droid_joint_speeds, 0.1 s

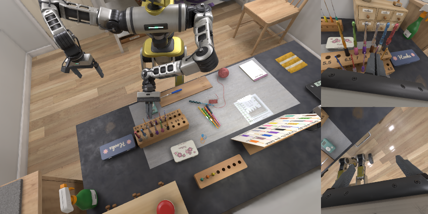R joints -7 112 19 123 -66 87 -143, 323 -336 254, 0 0 -100, 0 -100 0, 110. L joints 94 3 -117 105 27 -89 119, 500 -32 141, 89 2 -46, 2 -100 -1, 2. Torso joints 351. Base. Camera 822 113 835, -47 -12 -87, -6 99 -10

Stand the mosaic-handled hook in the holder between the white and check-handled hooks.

[0.00, -0.01, -0.01, 0.01, -0.02, 0.00, 0.00, 0.00, -0.03, -0.13, -0.24, -0.09, -0.03, 0.07, 0.23, 1.00, 0.005, 0.000, 0.000, 0.00]
